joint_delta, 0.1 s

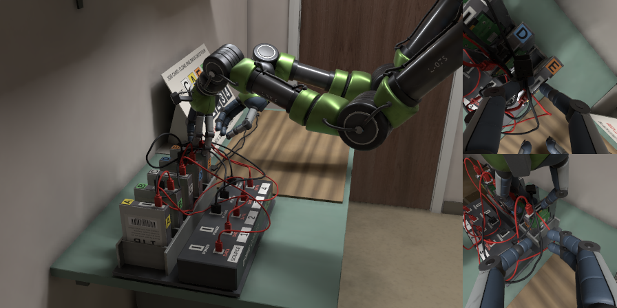R joints -2 22 83 62 -100 40, 658 -24 184, 51 57 -64, 75 -67 0, 23, tips 0 -21 146, 12 20 146, -12 20 146. L joints -15 33 76 15 -66 139, 728 43 175, 22 12 -97, 64 -77 5, 25, tips 0 8 146, 12 -17 148, -12 -51 147. Torso joints 719. Base. Camera 318 1143 690, 24 -87 -43, -96 -26 -2

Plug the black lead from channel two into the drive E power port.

R494507481497511491501t500500500i500500500m500500500 L501499497501501499498t500499498i500502499m500500500 B500500500
